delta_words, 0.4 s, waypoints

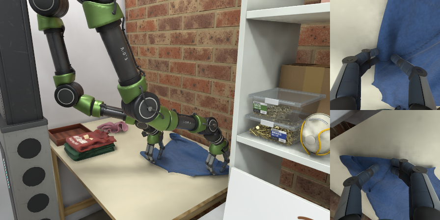R 236 566 1000, 0 100 0, -93 0 -36, 24, tips 0 -21 146, 12 20 147, -12 20 146. L -49 565 1120, 0 100 -1, 68 0 73, 26, tips 0 22 146, 12 -21 147, -12 -21 147. Base. Camera 587, 0 27 96, 100 0 0

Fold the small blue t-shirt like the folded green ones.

R right 1 down 2 away 1 tipaway 0 open 1t500500500i500500500m500500501 L down 3 tipaway 0 close 1t500500500i500500500m500500500 B500500500
